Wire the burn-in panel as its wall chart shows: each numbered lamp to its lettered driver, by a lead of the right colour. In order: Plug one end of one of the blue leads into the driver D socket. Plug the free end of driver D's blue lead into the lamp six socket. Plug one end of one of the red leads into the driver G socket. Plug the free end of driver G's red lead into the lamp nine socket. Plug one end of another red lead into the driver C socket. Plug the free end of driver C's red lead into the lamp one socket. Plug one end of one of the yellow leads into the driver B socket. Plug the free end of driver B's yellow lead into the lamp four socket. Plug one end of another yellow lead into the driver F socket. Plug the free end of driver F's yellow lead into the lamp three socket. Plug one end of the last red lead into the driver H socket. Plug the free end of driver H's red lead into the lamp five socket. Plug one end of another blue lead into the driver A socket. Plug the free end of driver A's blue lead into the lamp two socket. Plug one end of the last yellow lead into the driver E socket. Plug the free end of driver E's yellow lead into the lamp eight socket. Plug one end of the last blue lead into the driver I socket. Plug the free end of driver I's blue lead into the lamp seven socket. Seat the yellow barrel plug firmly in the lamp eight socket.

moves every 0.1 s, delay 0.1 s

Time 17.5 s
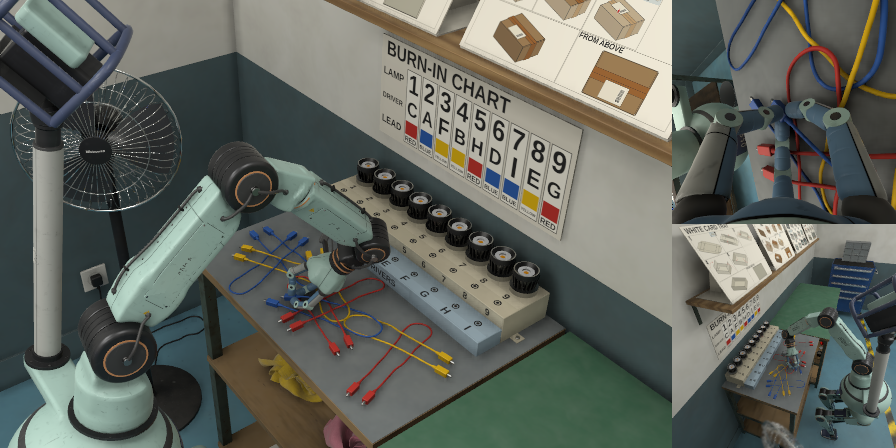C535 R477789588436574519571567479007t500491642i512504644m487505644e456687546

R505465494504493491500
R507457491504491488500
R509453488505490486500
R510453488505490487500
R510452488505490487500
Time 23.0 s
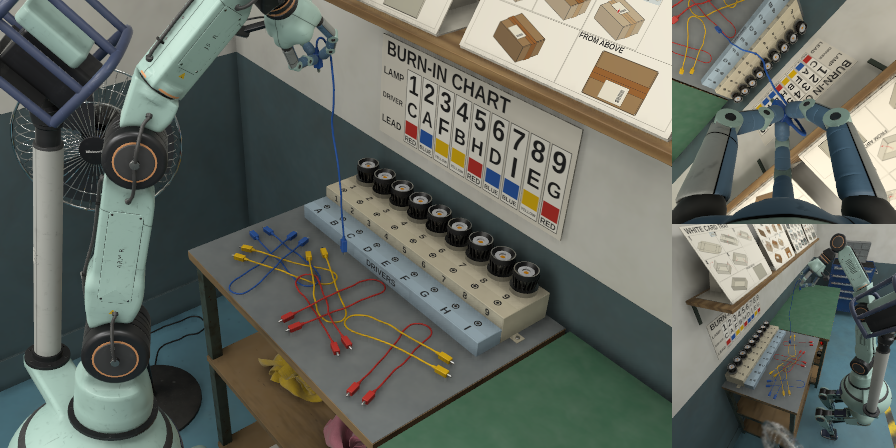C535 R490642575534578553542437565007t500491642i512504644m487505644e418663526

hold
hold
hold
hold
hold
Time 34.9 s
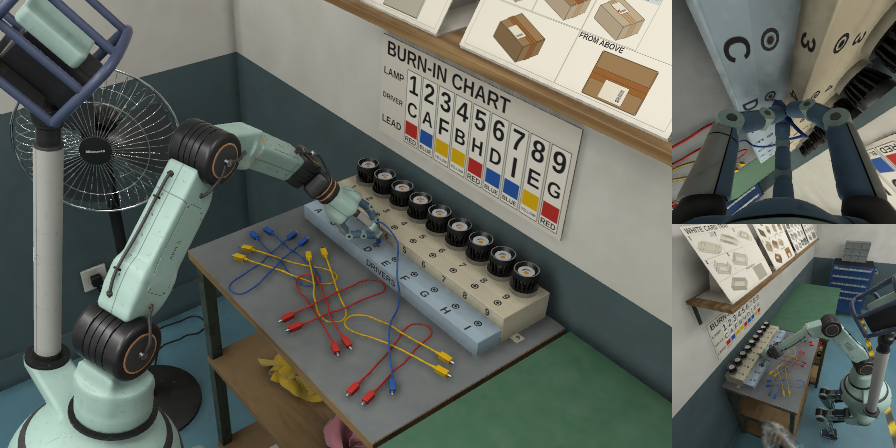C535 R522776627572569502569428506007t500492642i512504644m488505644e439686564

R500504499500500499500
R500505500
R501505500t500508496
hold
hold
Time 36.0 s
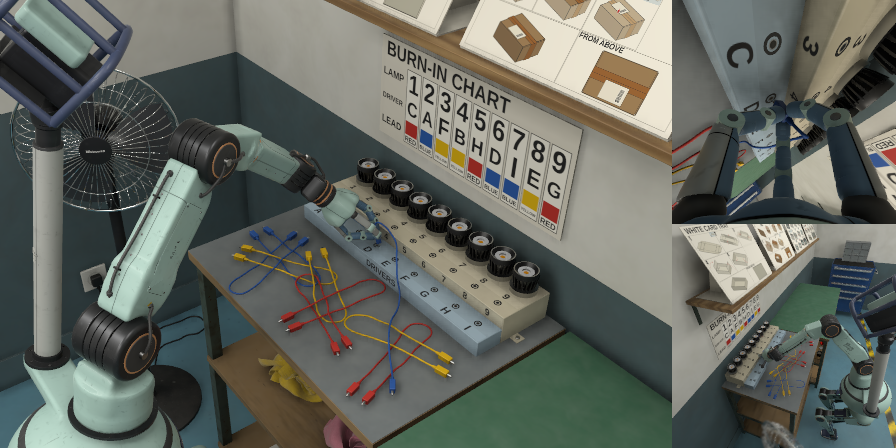C535 R522776627570571503571430505007t500492642i512505644m488505644e439685563

R502497499506500513500
R502498500506500512500
R501499500505500509500
R500499500503500505500
hold
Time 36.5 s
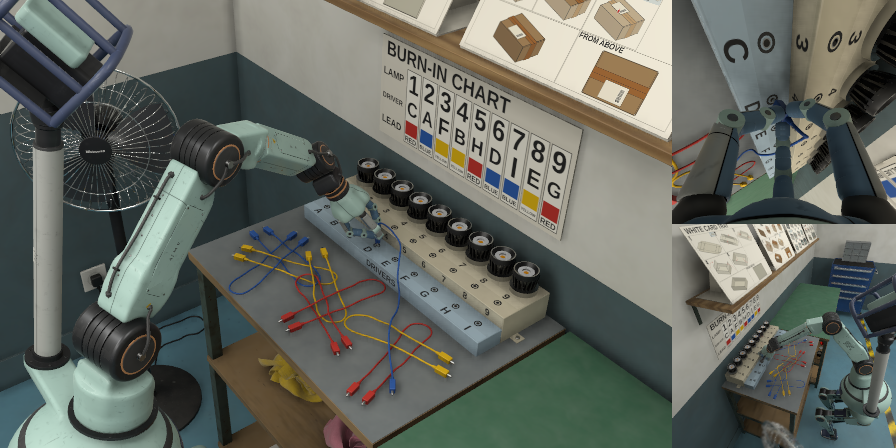C535 R523775627555583510583444499007t500492643i512505644m488505644e441684559

Ri478493486
hold
hold
Rm521491486
hold
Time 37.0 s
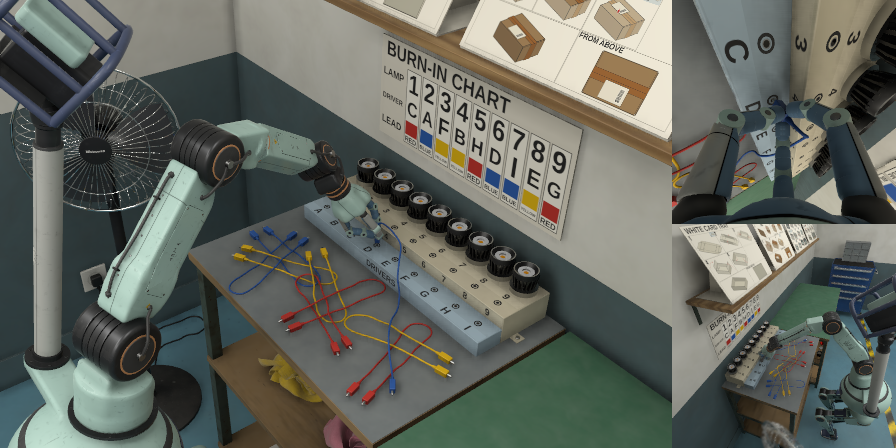C535 R523775627555583511584445499007t500492643i512505644m488505644e441684559

R500501499
hold
hold
hold
R500499500500500502500
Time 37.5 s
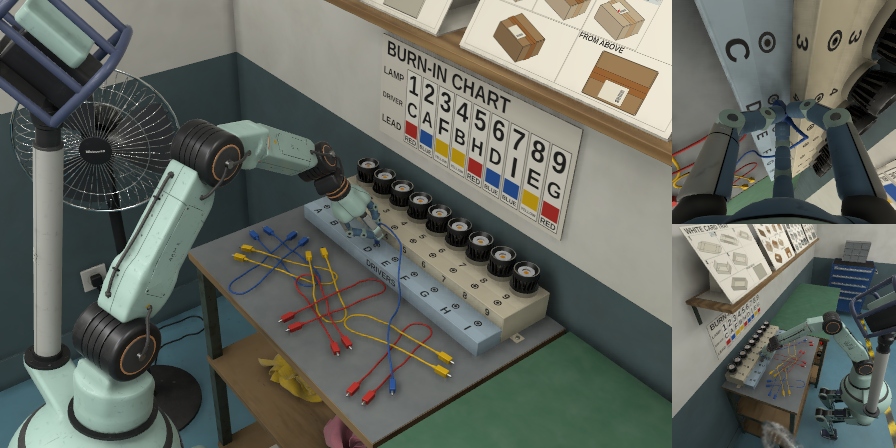C535 R522775627555583511583445499007t500492643i512505644m488505644e441684559

R499498501499500503500
R499500501
R500503500500500501500
R500503500m521492486
R500503500
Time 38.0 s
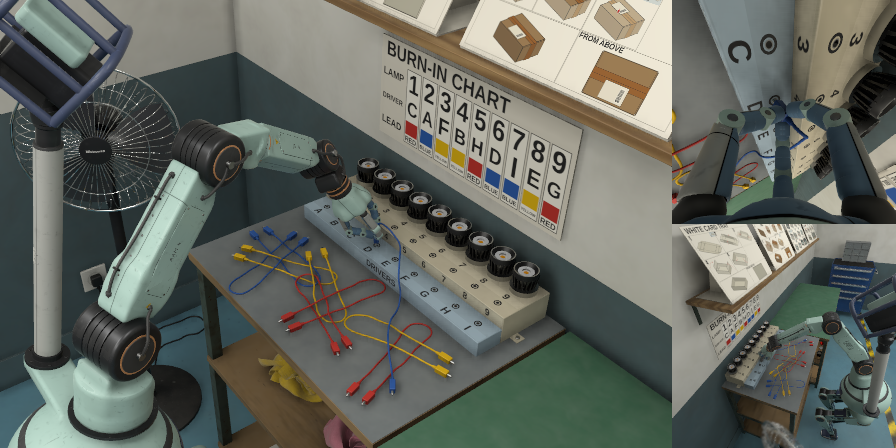C535 R522776627552585510585448499006t500492642i512505644m488505644e442684559

hold
Rt500507496
hold
hold
R501505500
R502508500500499500500
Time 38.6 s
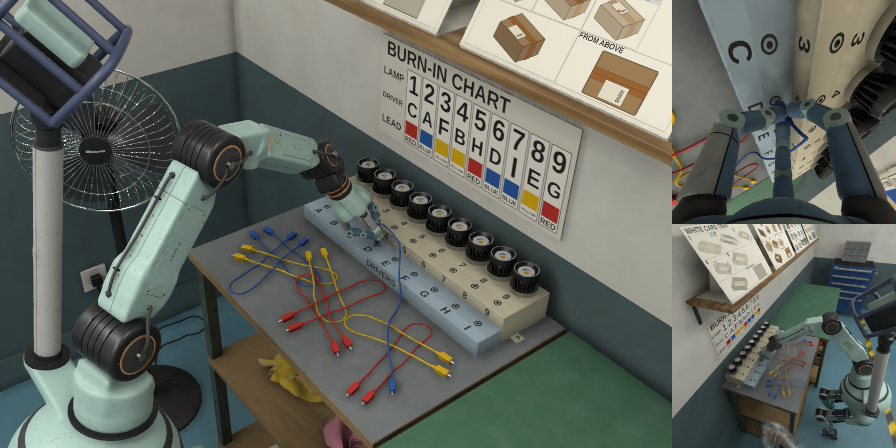C535 R522776627552585510585447499006t500493642i512505644m488505644e442684559

R501510499500493500500i478492486
R501511499500487501500
R501512498500484501500m521491487
R501513498500485501500t500505497
R501510498500491501500
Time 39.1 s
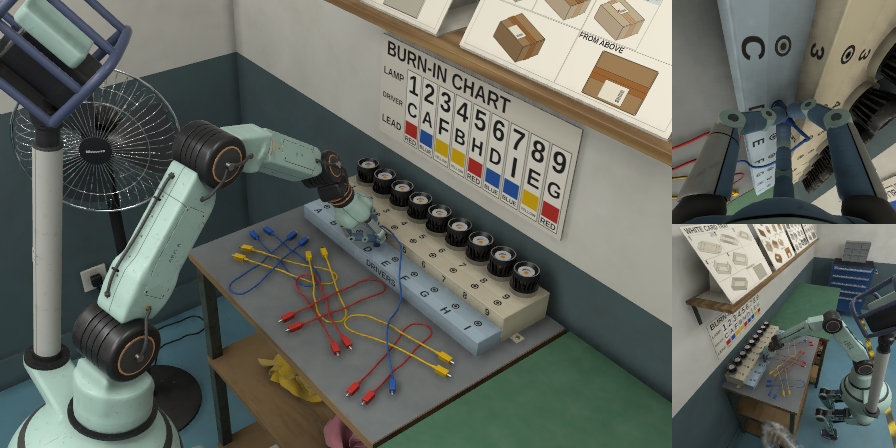C535 R522778627550584522583447517006t500494641i512507644m488506643e442683556

R501509499
R501505500499499501500t500507496i480489487m519490489
R501501500
R501500500
hold
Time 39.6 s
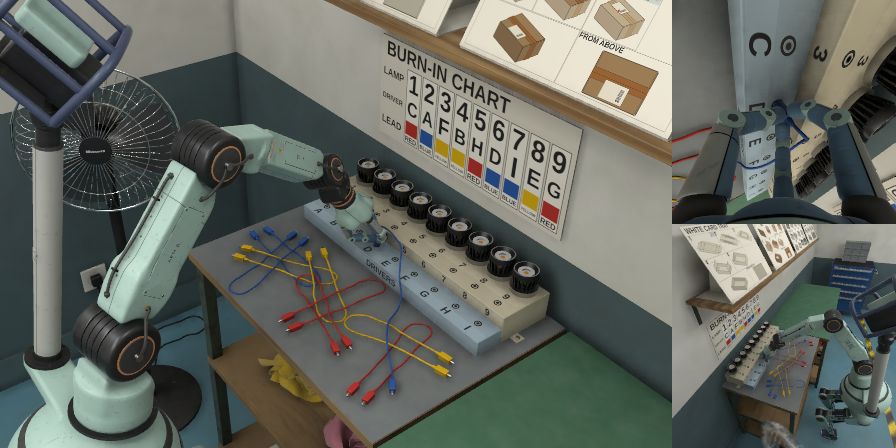C535 R523778627548585523583447520006t500493642i512505644m487505644e442682556

hold
Rt500506496i485493491m515494492
Rt500502499i495497498m505498498
R500501500t500499500i501500500m499500500
R499496499
R498491497
R498485492497497502500
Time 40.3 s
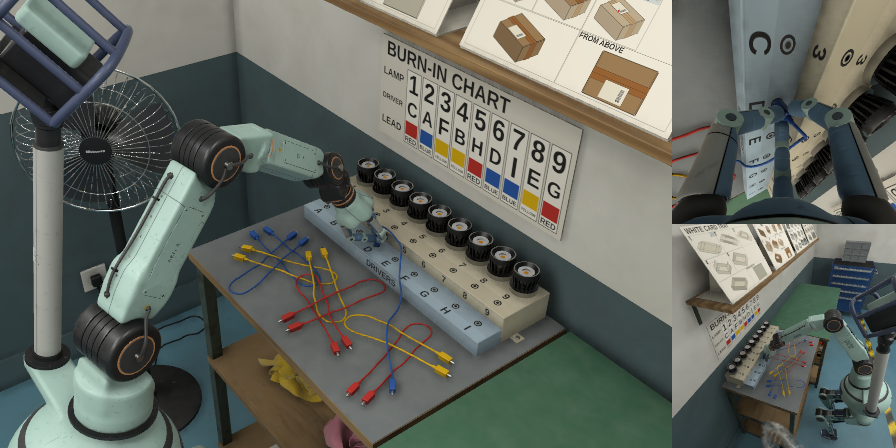C535 R522776626548585523583448520009t500492642i513506645m486505644e441681555

R498483488493494504500t500498501i499501500m501500500
R499484483491491506500t500495502i500502501m500502501
R500483477489489507500t500493503i501503501m499503502
R500485471489488508500t500494503i502502501m498503502
R501489468489488508500t500496502
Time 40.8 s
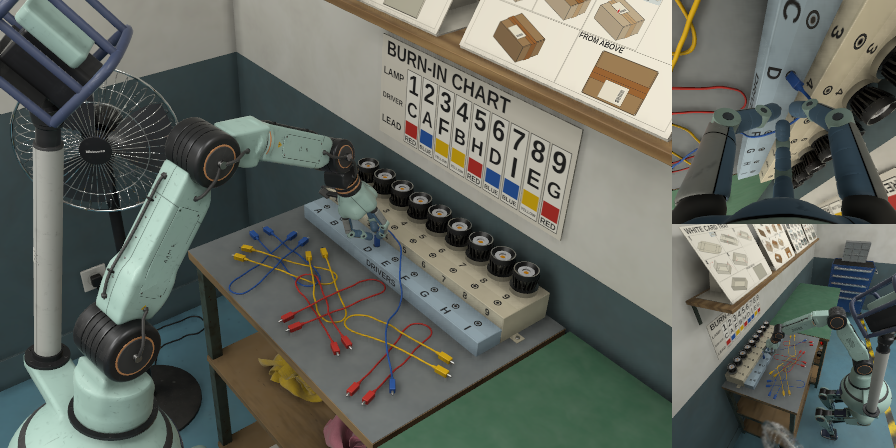C535 R521767615536592515582462542015t500485645i514508646m486507645e441678549

R502491466488489508500t500497502i501501501m499502501
R502494465487489508500t500498501i501501501
R503496464487488508500
R504498464488488508500
R504500464488489508500
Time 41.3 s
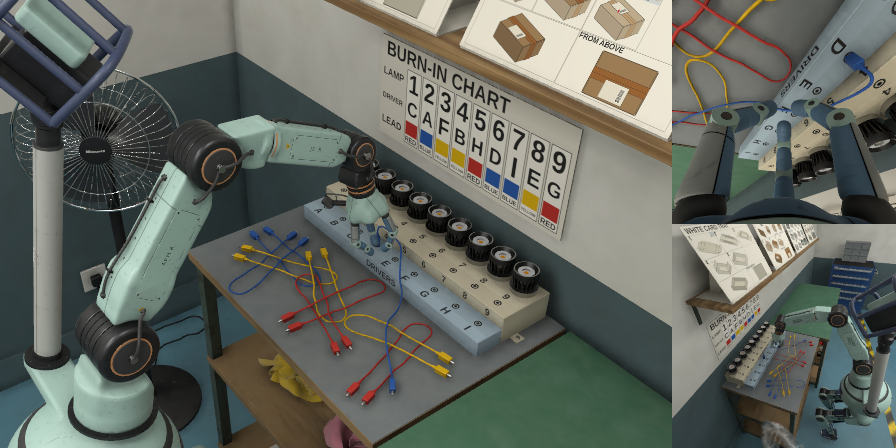C535 R522764595520598500574485566020t500482647i516509647m485509646e443678546

R503501464488489507500
R504502465488489507500
R504503465488489508500
R504504464488489508500
R504505465488489507500
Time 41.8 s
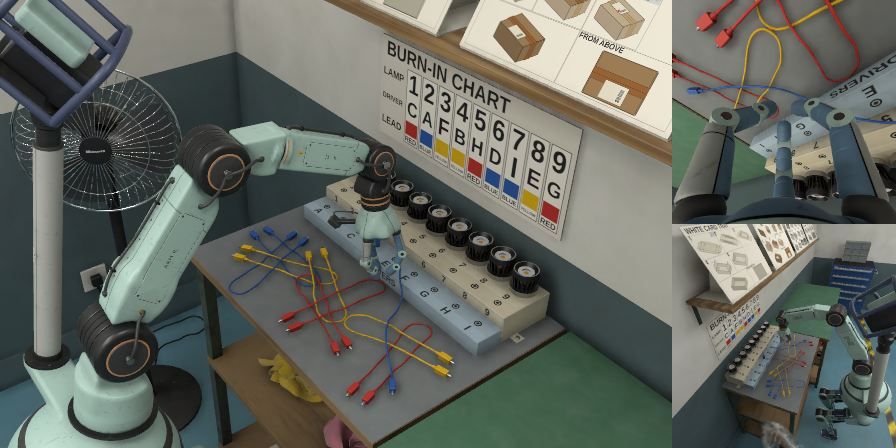C535 R524766575508598481558511581020t500482647i516509647m485509646e447680544

R503506466488488507500
R504506465487488507500
R504508465487489508500
R504509466488489508500
R504511466488488507500
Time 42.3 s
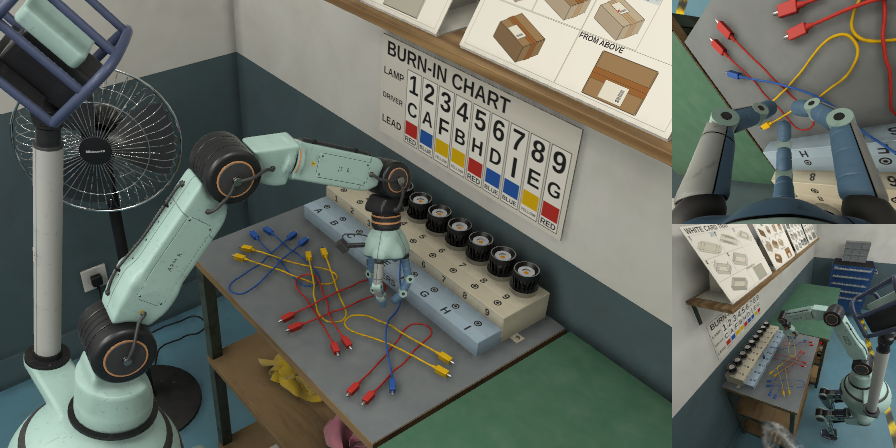C535 R526769556501592461536536586020t500482647i516509647m485509646e452683543

R503512467488488507500
R503513469488488507500
R503514472488488507500
R502514477488489507500
R501514481488489507500
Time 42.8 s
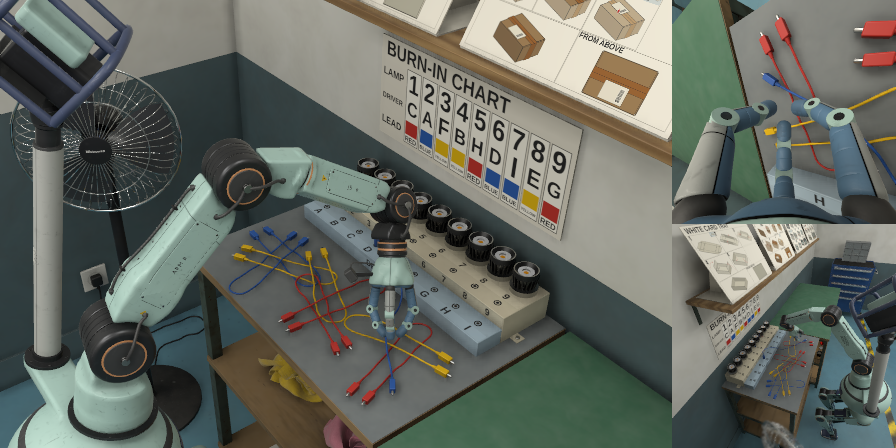C535 R527776539500581442511558581020t500482647i516509647m485509646e457686544

R501513486490490506500
R500512491493493505500
R500507496496496503500
hold
R500500500
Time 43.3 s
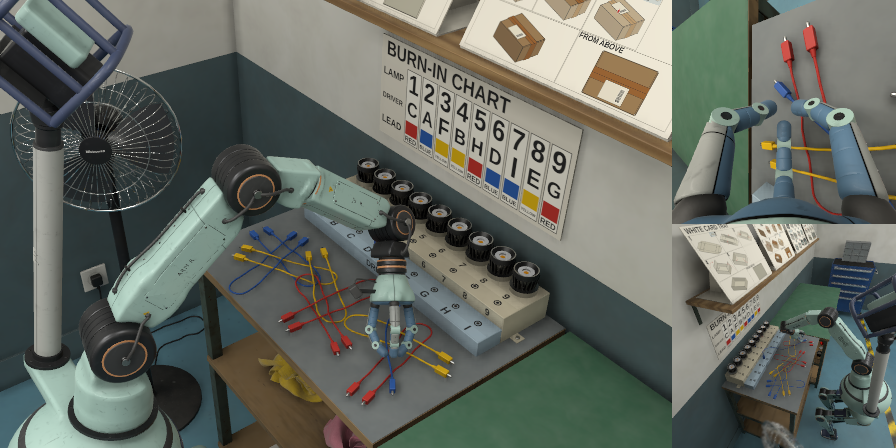C535 R528781534501574433498567574020t500482647i516509647m485509646e459690545

hold
R500500498
R500503490500501499500
R499506480500503499500
R499510474500504499500
R499513474500504499500
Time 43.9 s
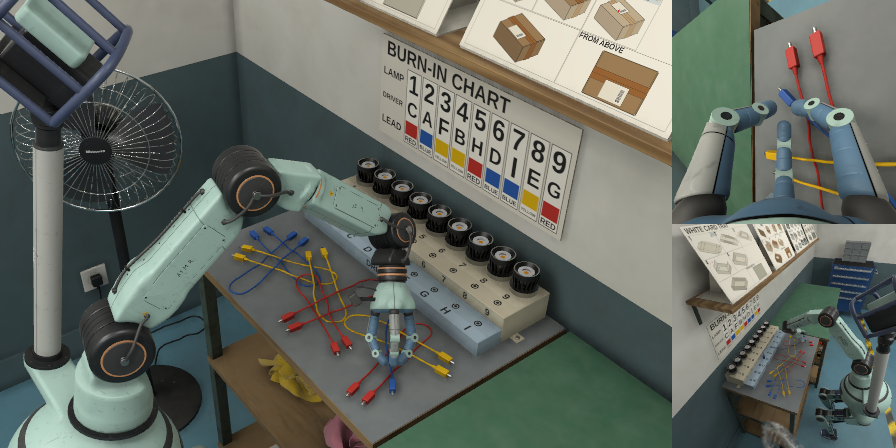C535 R528783527500574433501567574020t500482647i516509647m485509646e460689543

R499515479500503500500
R499515485
R499513492
R499510497
hold
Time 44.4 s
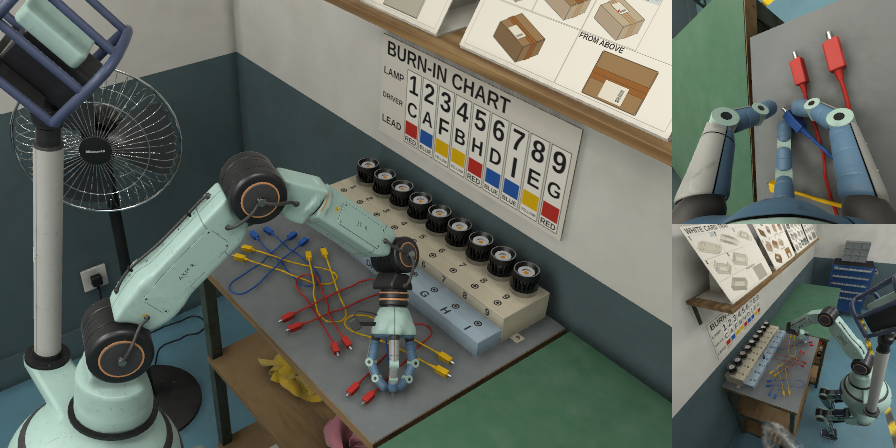C535 R527790520498574433503567574019t500482647i515508646m485508646e463691541

R500502500
Rt500505500i496499501m503499501
hold
Rt500505500i495499500m504499500
Rt500501499i497500499m502500499
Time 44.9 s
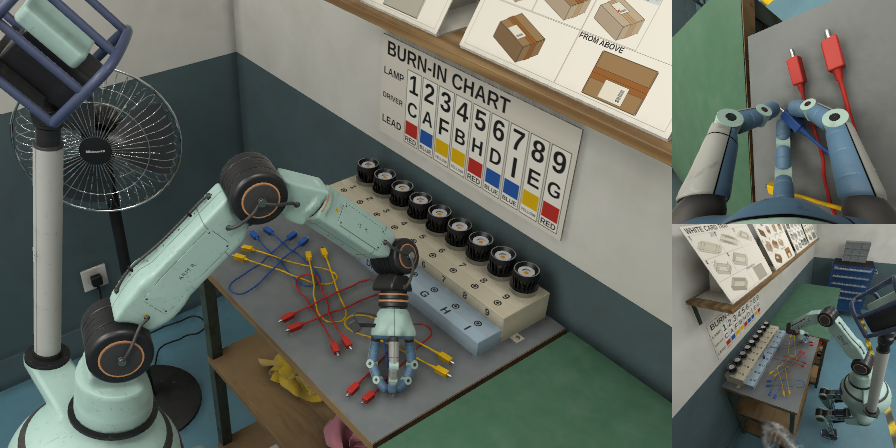C535 R527791520498574433503567574012t500487647i513506647m487506647e463691541

Rt500506497i491496495m509496496
Rt500512494i483492490m517492491
Rt500517491i476488484m524488485
Rt500516491i476488484m524488484
R501500499
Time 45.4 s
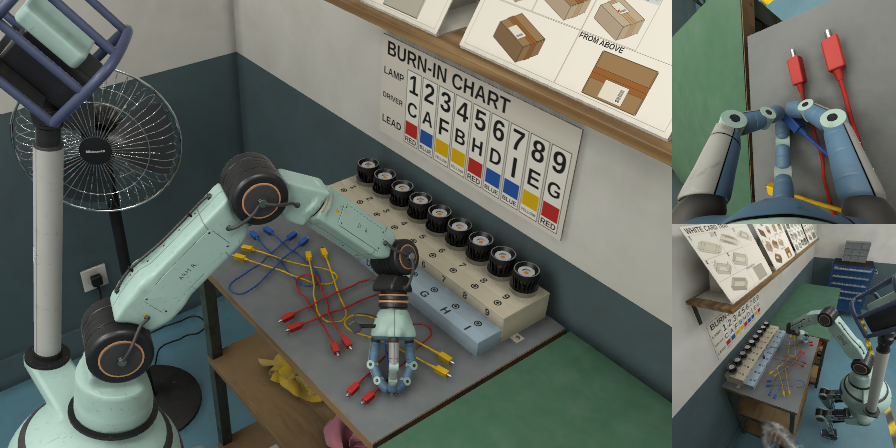C535 R527791520498574433503567574005t500492644i511504646m489504646e463691541

R505499497
R510497494i476489484
R511497493
R510499493t500513492
R506500496t500507495i483493489m517493489
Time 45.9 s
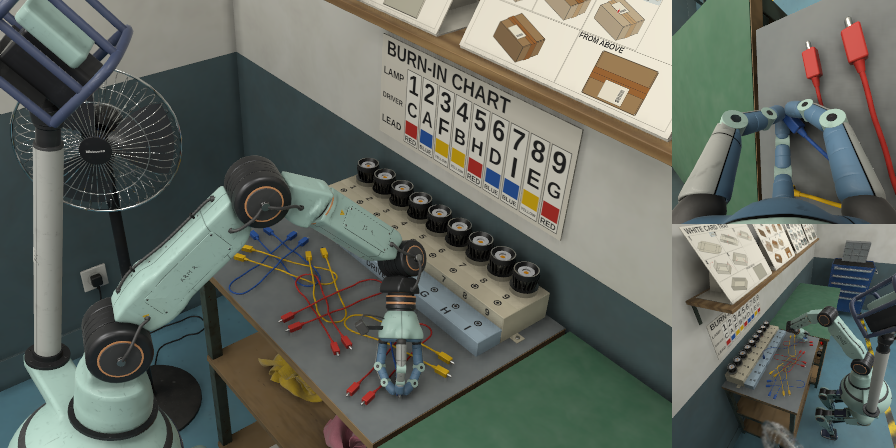C535 R531790517498574433503567574004t500493644i511503646m489504646e465693540

Rt500496500i495500497m504500497
Rt500489502i505506500m495505500
R500500500t500488503i506507501m494506501
Ri506506501m495506501
R500500501t500497501i503503501m497503501
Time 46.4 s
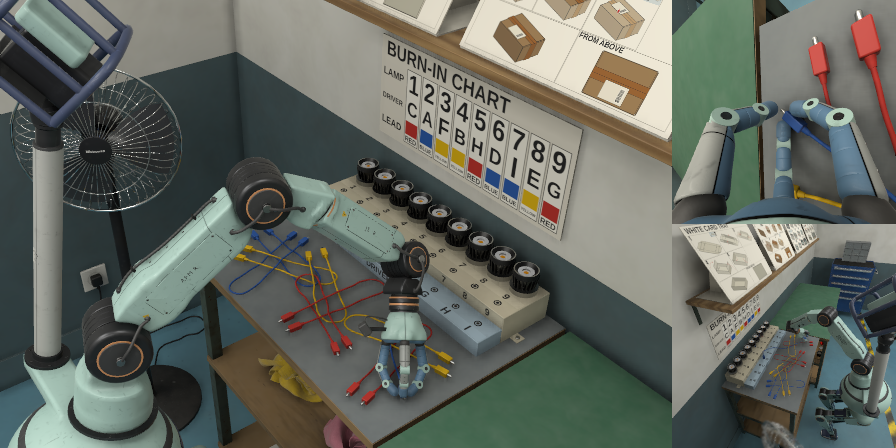C535 R532790516498574433503567574022t500481646i516510646m484510646e465693539

R500500504i501500500m499500500
R501500508
R501500510
R500501509t500501500
R500503505t500506498i494497498m506497498
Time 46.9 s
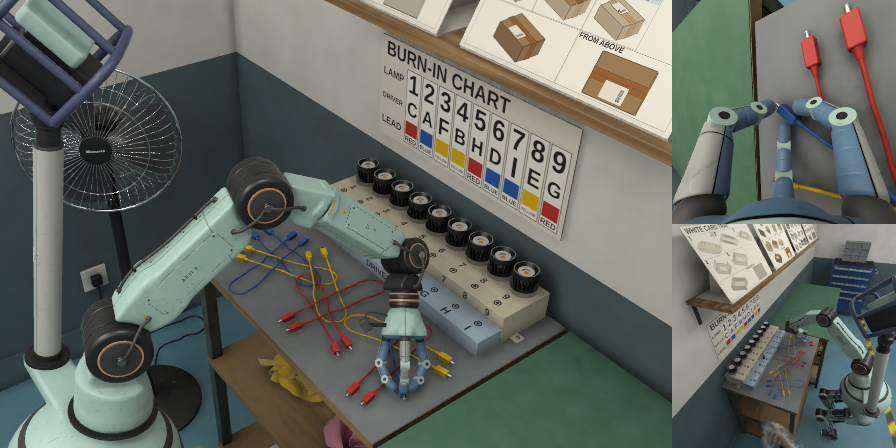C535 R532790520498574433503567574024t500481647i517510646m483510646e466694541

R500505501t500502500i498499500m502499500
Rt500506498i492496497m508497497
Rt500498501i501502502m499502502
Rt500503501i498501502m502501502
Rt500503501i503503502m497504502
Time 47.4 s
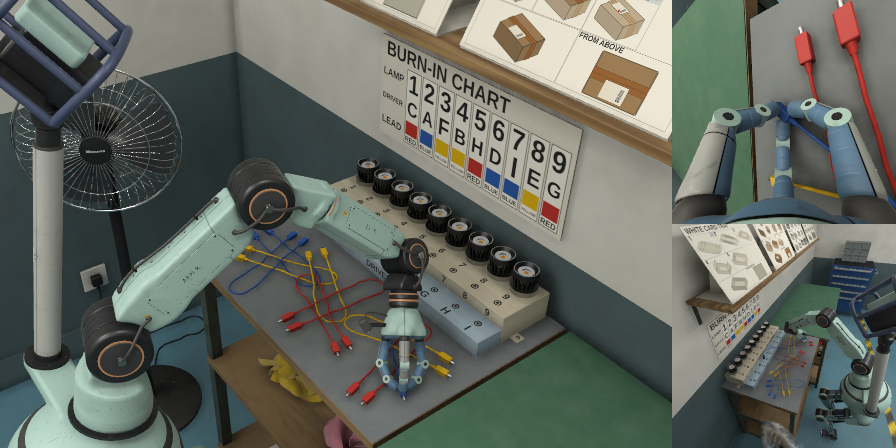C535 R532791521498574433503567574013t500484646i513506645m487506645e466694541

R500502499t500505500
Rt500501499i500502500m500502500
Rt500505497i493498498m507498498
hold
Rt500506497i493498497
Ri492497497m507497497
Rt500507497i491497496m509497496
Ri490496495m510496495
Rt500508496i489496494
R500500500t500509496i488495494m511495494
R501495501t500510495i487495493m513495493
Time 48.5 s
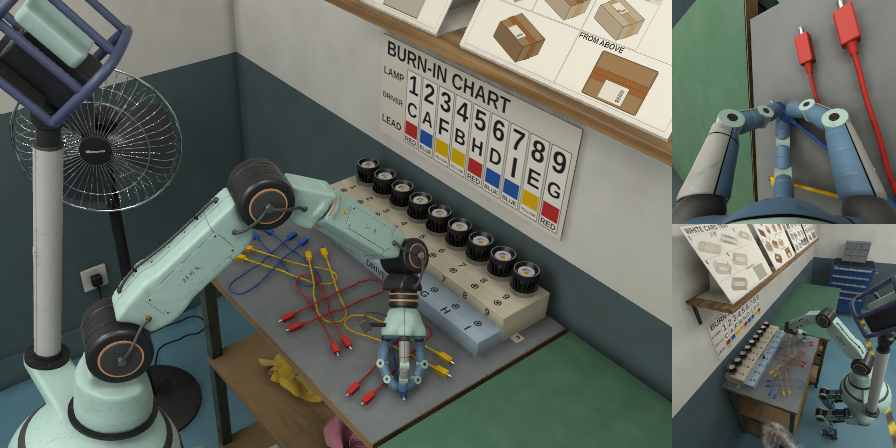C535 R532791521498574433503567574009t500488646i512505645m488505645e466694541

R501488504502501500500i486494492m514494492
R502480508507502498500i485493491m516493491
R504474511511502497500t500506497i484493490m517493490
R505469518515503497500t500507496i482492489m518492489
R507468525517503497500t500508496i481492489m519492489
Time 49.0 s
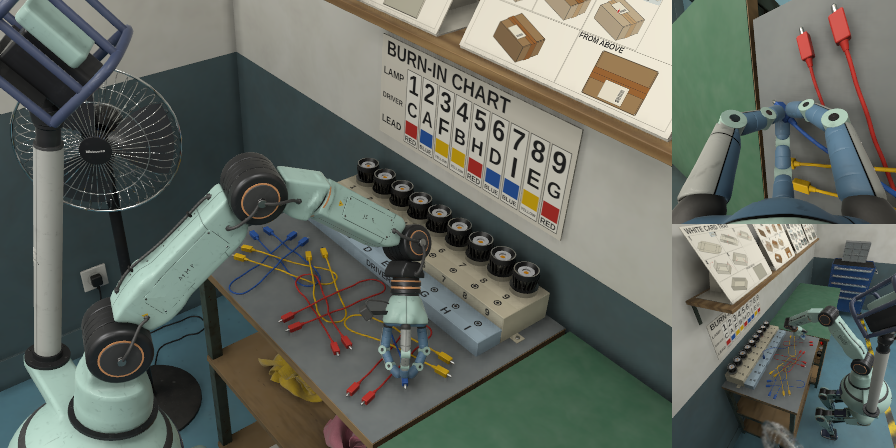C535 R533782525498582442507558581005t500492644i511504645m488505645e461688539

R509469531518503496500i480492488m520492488
R510471535518504496500t500509495i480492487m521492487
R510475537518504497500t500510495i478491486m522491486
R511478540518503497500t500510494i477491485m523491485
R512482541518503496500t500510494i477491484m524491484
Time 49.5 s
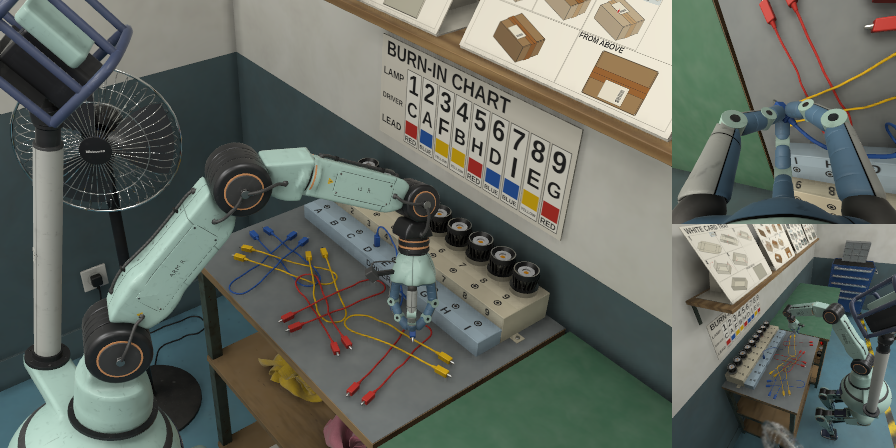C535 R538766544502596472515527595005t500493644i511504645m489504645e457684537

R512485541518504496500
R512487543519504496500
R512490544519503497500i476491484
R512493544518503497500
R512496544518504496500
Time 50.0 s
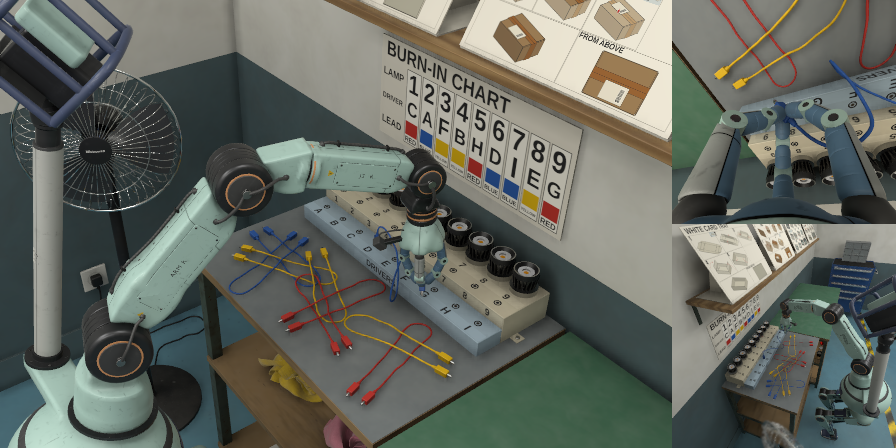C535 R545759569508600505522494597004t500493644i511504645m489505645e458686538

R512498545519504496500
R512501544519503496500
R512506543518503496500t500509495i476492484m525492483
R511509540518504496500
R508513534519504496500
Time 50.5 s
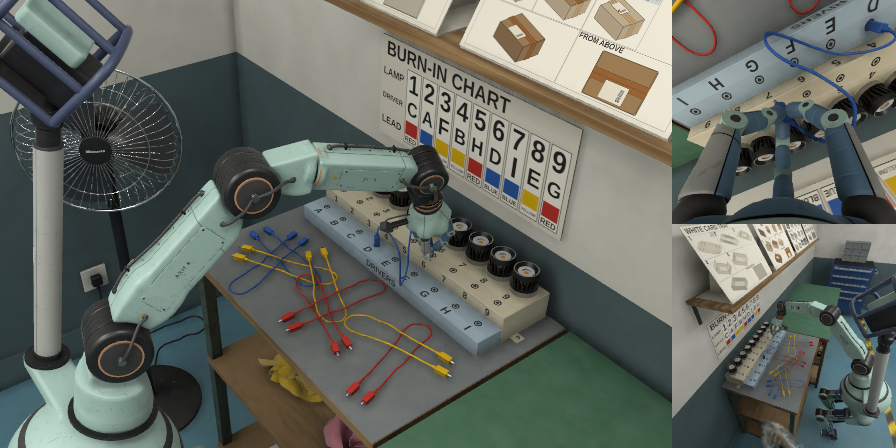C535 R551758593516592536526461588004t500493644i511504645m489505645e461689541

R506516526518503496500i475492484
R505516517515503497500
R503514511512503497500
R501509505t500508495m526492483
hold
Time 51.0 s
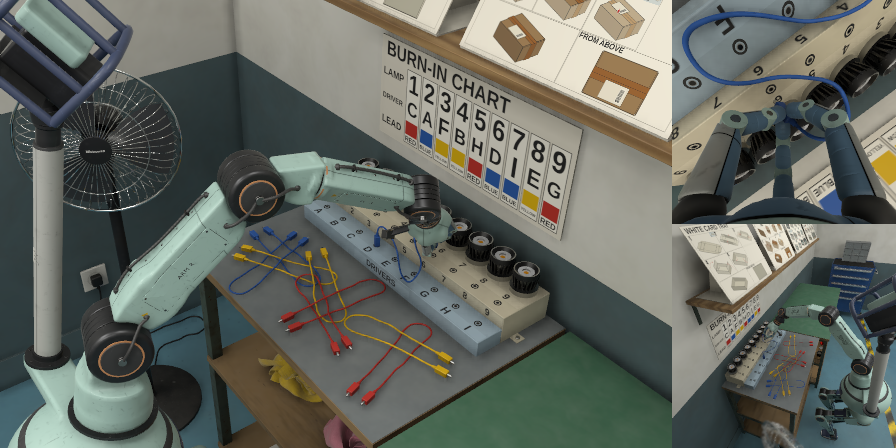C535 R554765605523578558528437573004t500493643i511505645m489505645e462690541

R500501500501500500500t500508496i475493483
hold
hold
R499505499503500503500t500507496
R498509498506500506500m526493483
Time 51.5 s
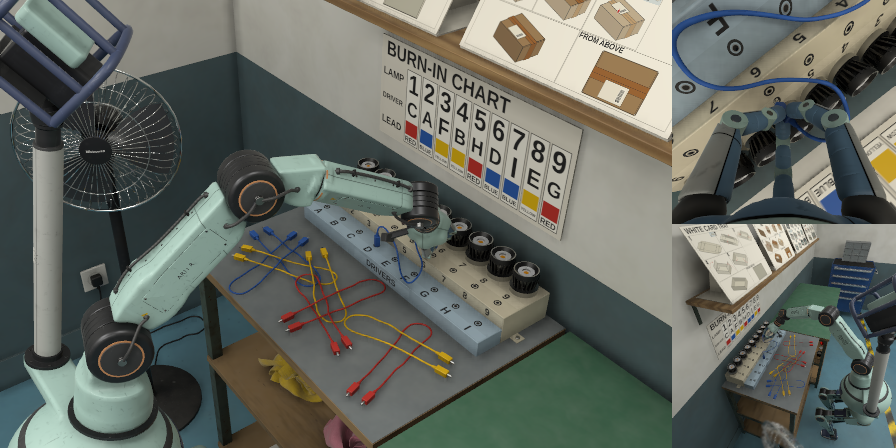C535 R554765605523577560528436572004t500493644i511505645m489505645e462690540

R499509498i474493483
R500507499
R500504501i475493483
R500504500
R500504500t500506497
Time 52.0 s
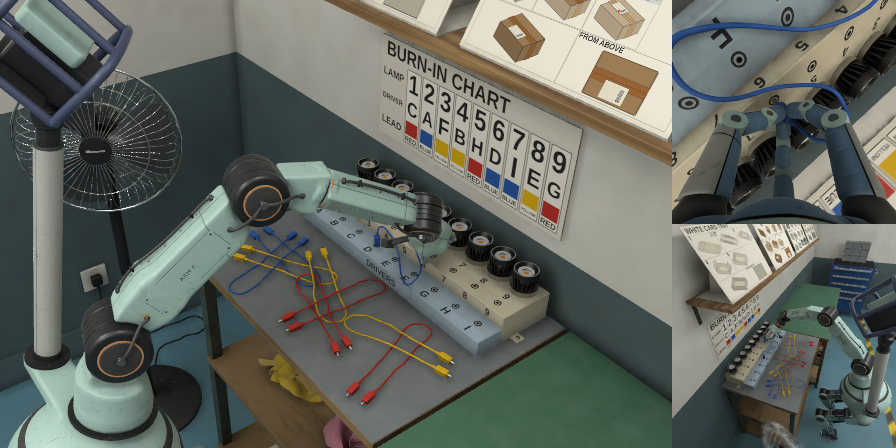C535 R554769605519575563531434569004t500494644i511505645m489505645e464692540

R500504500
hold
R500502500500500501500
R500502501t500505497i474493483
hold
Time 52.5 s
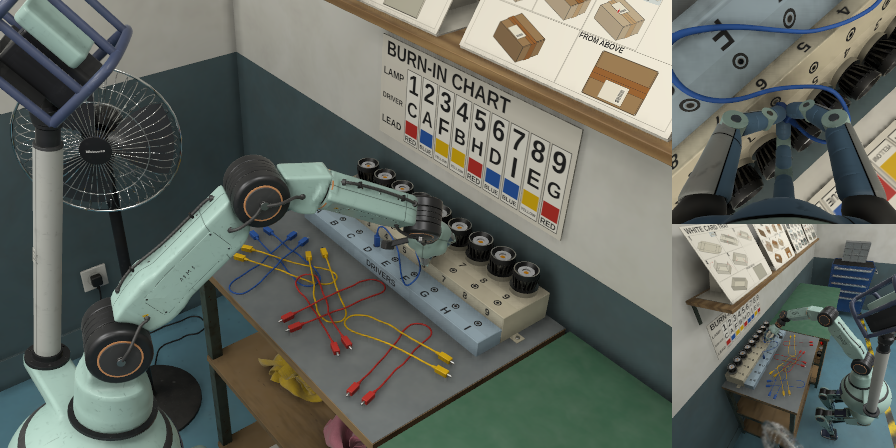C535 R554770605519575563531434569004t500494644i511505645m489506645e464692540

Rt500505498
R500503500
R500505501
R500508502t500504498
R499511502500506500500i474493483
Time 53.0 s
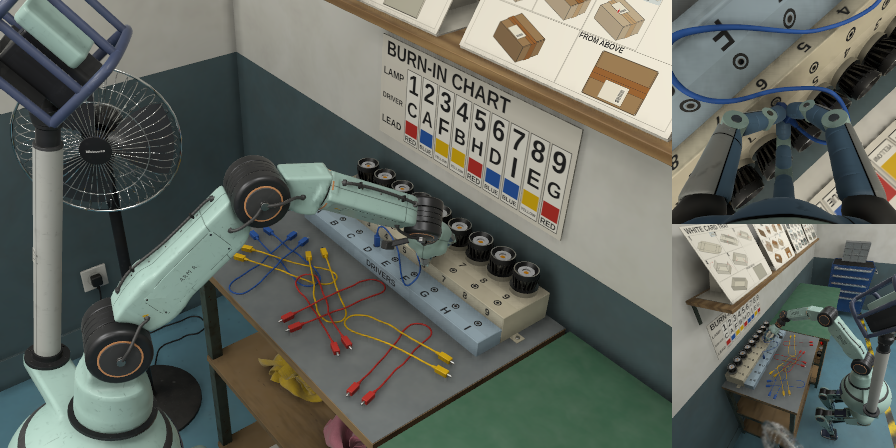C535 R554770605519575563531434568004t500494644i511506645m489506645e465692540

R498512502499513500500m526492482
R497513502499516501500
R498512503499515501500t500502499
R499510502499510501500t500511493i478487485m522486485
R500509502
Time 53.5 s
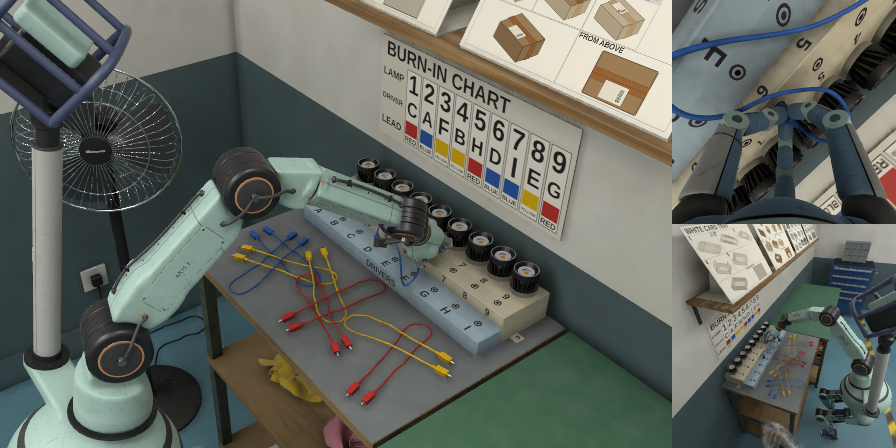C535 R553772605533575558545434560005t500495643i511507645m489509645e459688541

R500504502t500510494
R500500502
R500500502
R500501502500500500500
hold
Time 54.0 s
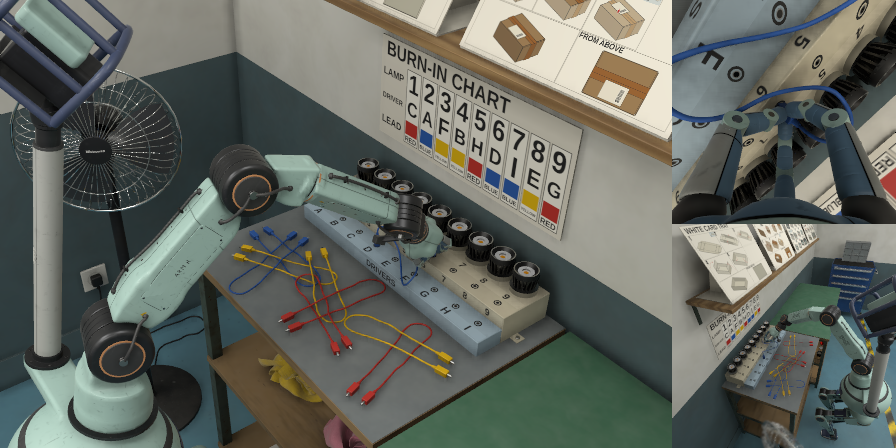C535 R553772605533575557547435559004t500495643i511504645m489508645e459687541

hold
Rt500508494i480491487m519487487
Rt500500499i489496494m510493494
Rt500490503i500503500m499499500
Rt500488504i504506502m495502502
Rt500487504i505506502
Rt500494502i504506502m496502501
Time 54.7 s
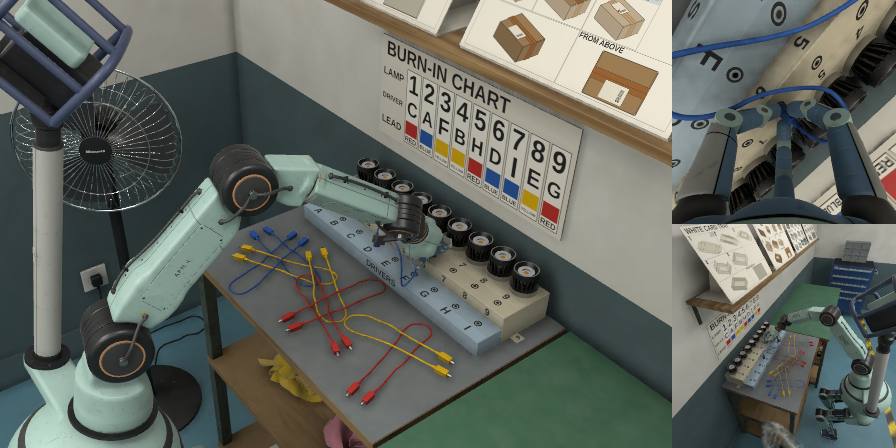C535 R553772605534575557547434559016t500485645i514508646m485508647e459687542

R500498499i502502500m499501500
R498494498t500495502
R497490497498498500500i500499500
R495487495494496500500t500499500
R493486493489494501500t500501500
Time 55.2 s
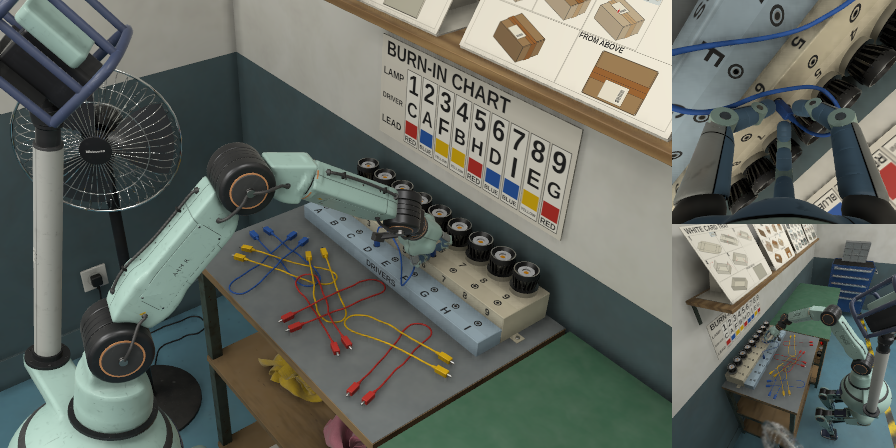C535 R552768604532577555545437563022t500480647i516510647m484509647e457686541

R490485491486492502500
R487486488484491502500
R483488485483491502500
R480490483483491501500
R478493482484491501500
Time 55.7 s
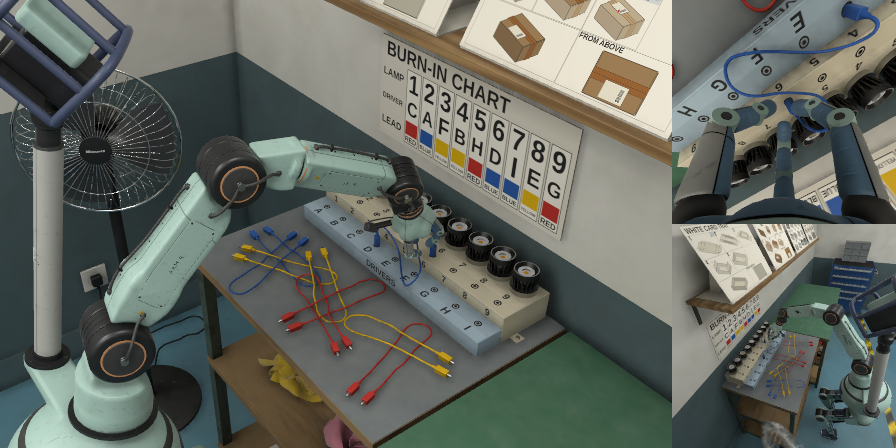C535 R544762596523591535534459585021t500482647i516509647m484509647e452682541

R476496482483491502500
R476499482483491502500
R476502482483491502500
R475504483483491502500
R475505483483491502500
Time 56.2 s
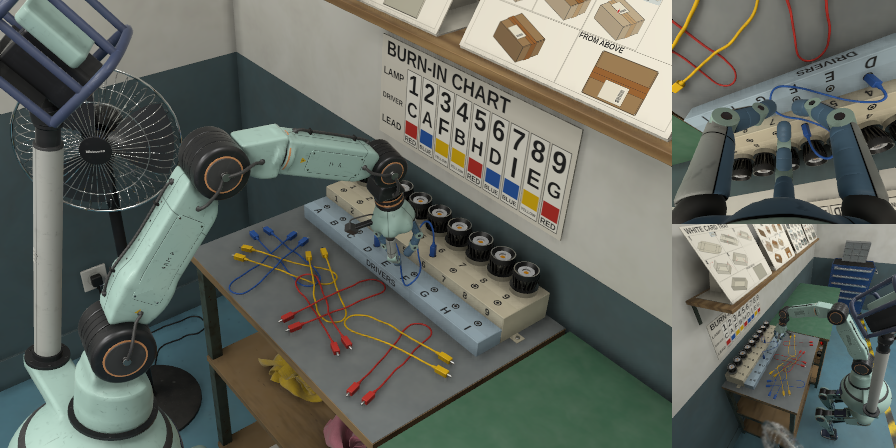C535 R531761585517598509520488597021t500482647i516509647m484509647e445677541

R475507483483491502500
R476509483483490502500
R476510484483490502500
R476511484483491502500
R477512484483491502500
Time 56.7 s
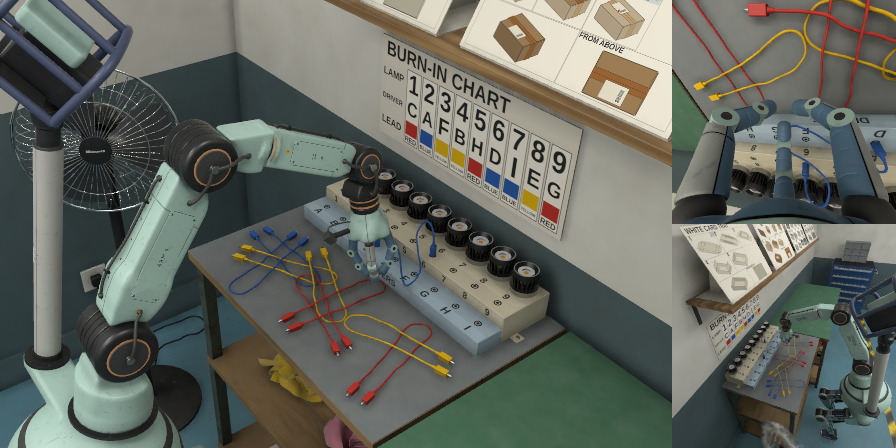C535 R517766575516597481502519598021t500482647i516509647m484509647e440675542

R478514485483491502500
R478516486483491502500
R480516487484491502500
R483515489484491502500
R486515491484492502500
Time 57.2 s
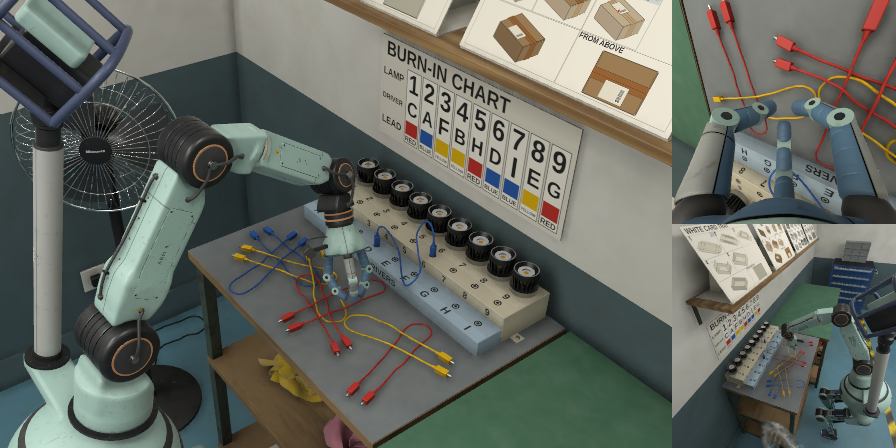C535 R507774567518587455485548587021t500482647i516509647m484509647e439675546

R489515493484491502500
R491514494485492501500
R493513496488494501500
R496509498492496501500
hold
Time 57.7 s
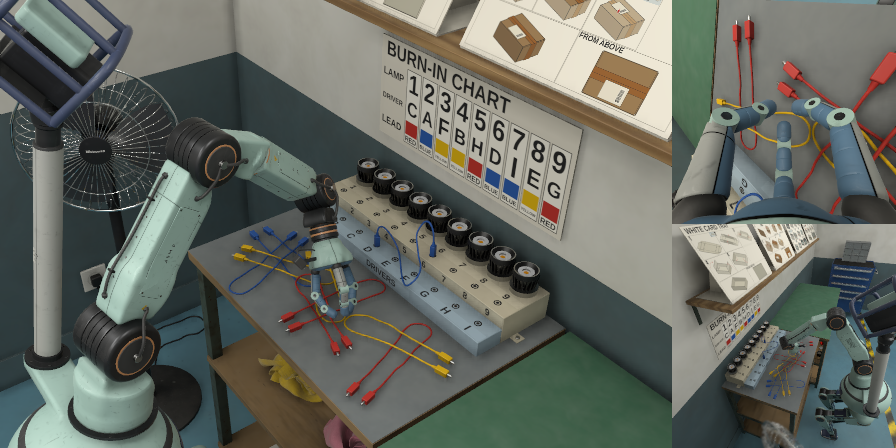C535 R502781564524575438474566570021t500482647i516509647m484509647e441680553

hold
R500500499500500500500
hold
R500503496
R501507489501499500500
R503511484502499501500
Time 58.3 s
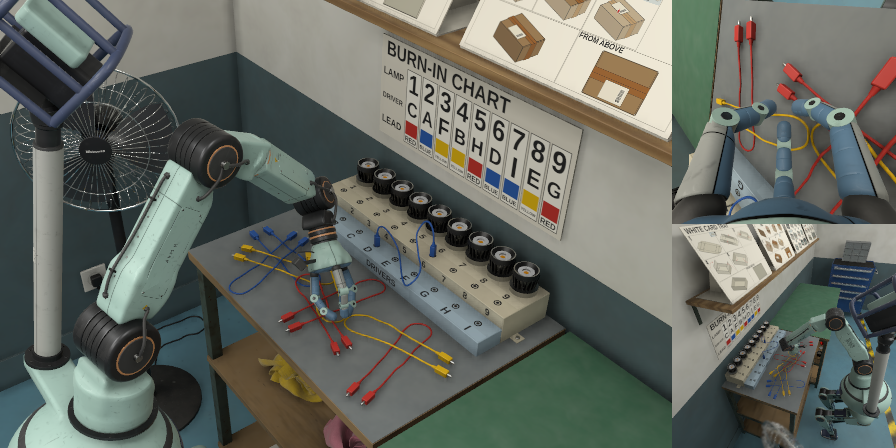C535 R502782562524574438473567569021t500482647i516509647m484509647e441680552

R504514483503499501500
R503516485503499501500
R502515490
R501513494501500500500
R501510498501500500500
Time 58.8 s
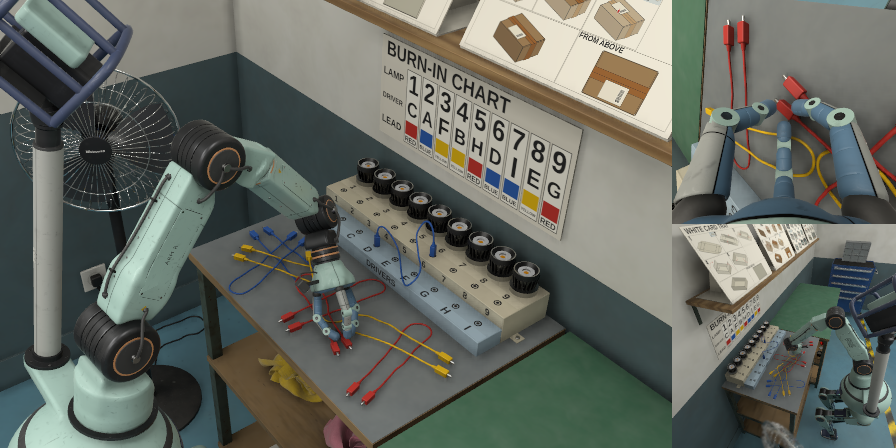C535 R504790555524577441471564572021t500482647i516509647m484509647e444680550

R500506499
hold
Rt500506500i496501501m503501501
Ri496501501
Rt500506499i496501501m503501501
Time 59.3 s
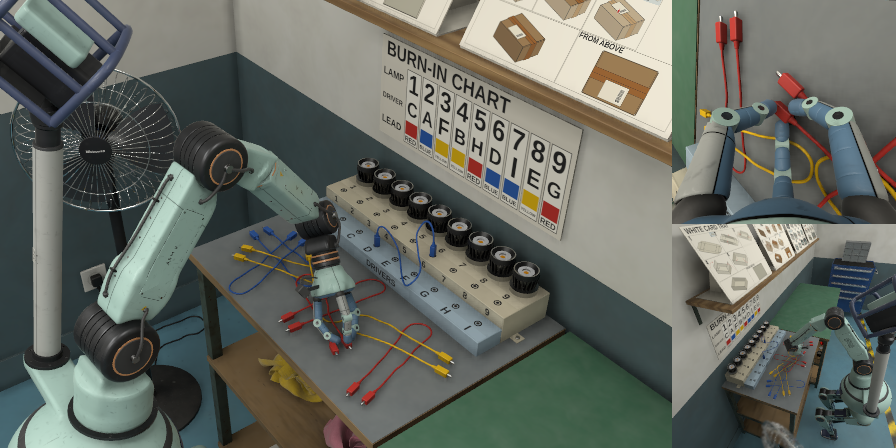C535 R504791555524578442471563572014t500485647i514505646m486505646e444681551

R501503499t500504500i501503501m499504501
Rt500508496i491498496m509498496
Rt500515492i482493490m518493491
Rt500520488i475489484m524489485
hold
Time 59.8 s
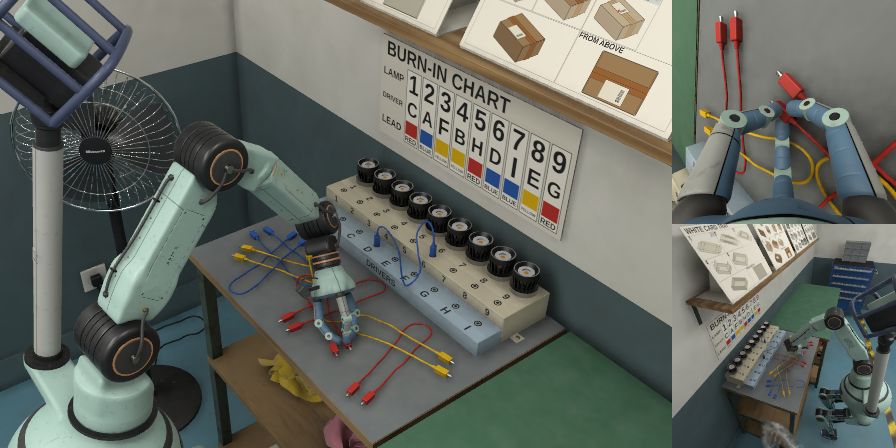C535 R504791555524577441471563572009t500489646i512504645m488505645e444681551

hold
Rt500517490
hold
hold
hold
R499495501
